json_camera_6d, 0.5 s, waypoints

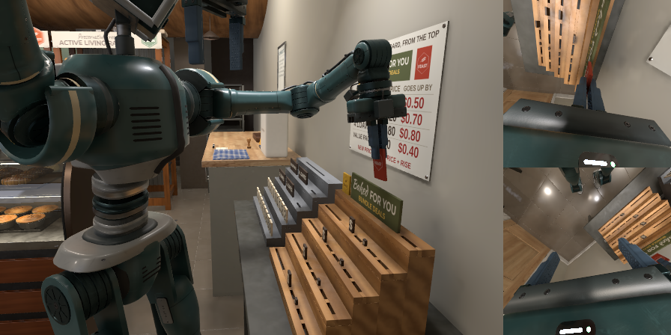R -52 -169 508, 0 98 22, 42 -20 89, 110. L 278 -31 711, 12 98 14, 99 -13 7, 5. Base. Camera 1288, 0 -98 -22
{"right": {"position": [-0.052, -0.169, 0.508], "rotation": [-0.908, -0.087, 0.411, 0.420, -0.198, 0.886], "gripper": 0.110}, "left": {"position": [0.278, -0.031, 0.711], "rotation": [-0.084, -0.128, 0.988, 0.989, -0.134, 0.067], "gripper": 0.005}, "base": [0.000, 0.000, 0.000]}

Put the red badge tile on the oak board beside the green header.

{"right": {"position": [-0.052, -0.168, 0.508], "rotation": [-0.908, -0.087, 0.411, 0.420, -0.199, 0.886], "gripper": 0.110}, "left": {"position": [0.297, -0.002, 0.611], "rotation": [-0.082, -0.108, 0.991, 0.985, -0.157, 0.064], "gripper": 0.000}, "base": [0.000, 0.000, 0.000]}
